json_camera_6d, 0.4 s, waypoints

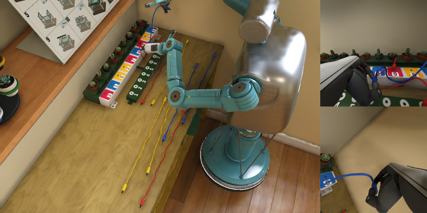R 39 -544 1625, 21 44 87, 5 -90 44, 1, tips 18 35 106, 18 57 107, 7 45 62. L -54 -314 1623, -9 -1 100, 100 -1 9, 3, tips 19 -34 107, 19 -57 108, 6 -46 62. Base. Camera 2035, 0 -58 -81
{"right": {"position": [0.039, -0.544, 1.625], "rotation": [-0.976, 0.046, 0.211, 0.053, -0.896, 0.440], "gripper": 0.001, "thumb": [0.018, 0.035, 0.106], "index": [0.018, 0.057, 0.107], "middle": [0.007, 0.045, 0.062]}, "left": {"position": [-0.054, -0.314, 1.623], "rotation": [-0.012, -1.000, -0.014, 0.996, -0.013, 0.090], "gripper": 0.003, "thumb": [0.019, -0.034, 0.107], "index": [0.019, -0.057, 0.108], "middle": [0.006, -0.046, 0.062]}, "base": [0.000, 0.000, 0.000]}

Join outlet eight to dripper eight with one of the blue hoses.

{"right": {"position": [0.039, -0.543, 1.625], "rotation": [-0.976, 0.048, 0.212, 0.051, -0.897, 0.440], "gripper": 0.000, "thumb": [0.018, 0.041, 0.103], "index": [0.020, 0.048, 0.102], "middle": [0.007, 0.045, 0.063]}, "left": {"position": [-0.044, -0.364, 1.669], "rotation": [-0.050, -0.984, -0.169, 0.993, -0.067, 0.097], "gripper": 0.000, "thumb": [0.020, -0.052, 0.096], "index": [0.023, -0.038, 0.094], "middle": [0.006, -0.046, 0.063]}, "base": [0.000, 0.000, 0.000]}
